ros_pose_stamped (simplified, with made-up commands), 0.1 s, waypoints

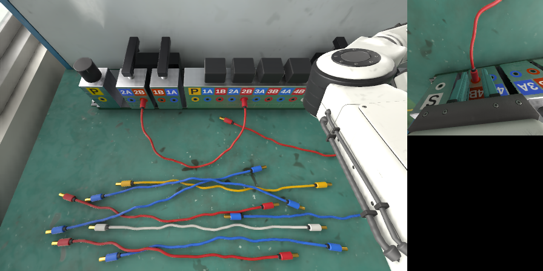R 801 -348 97, 14 0 -99, -1 100 0, 30. Base. Head 0 67. Camera 500 195 543, 39 0 -92, 0 -100 0
pose: {position: {x: 0.8010, y: -0.3480, z: 0.0970}, orientation: {x: -0.003, y: 0.998, z: -0.001, w: 0.069}}
gripper: {position: 0.0303}
base: {forward: 0.0000, left: 0.0000, turn_left: 0.000}
head: {pan: -0.001, tilt: 1.171}

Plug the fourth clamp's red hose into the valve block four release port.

pose: {position: {x: 0.7867, y: -0.3263, z: 0.1091}, orientation: {x: -0.061, y: 0.996, z: -0.006, w: 0.062}}
base: {forward: 0.0002, left: 0.0000, turn_left: 0.000}
head: {pan: -0.005, tilt: 1.167}
